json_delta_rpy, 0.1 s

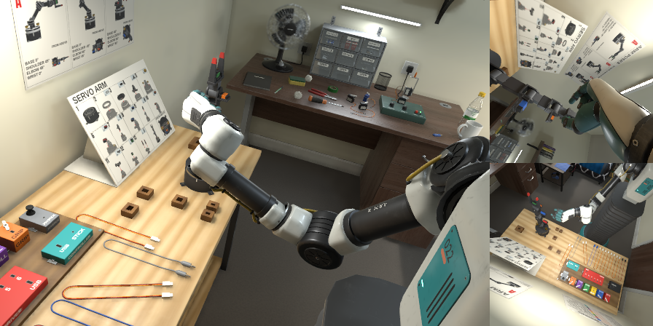R 539 -501 339, -1 -99 -12, 100 -1 -2, 18, tips 15 24 124, 15 70 125, 6 44 74, -10 40 66, -22 39 59. Base. Camera 263 329 758, 15 -82 -55, -94 -29 17

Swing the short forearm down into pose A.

{"arm": {"position": {"x": -2.2, "y": 4.3, "z": -9.1}, "rotation": {"roll": -3.9, "pitch": 0.0, "yaw": -0.2}, "grip": 0.18}}
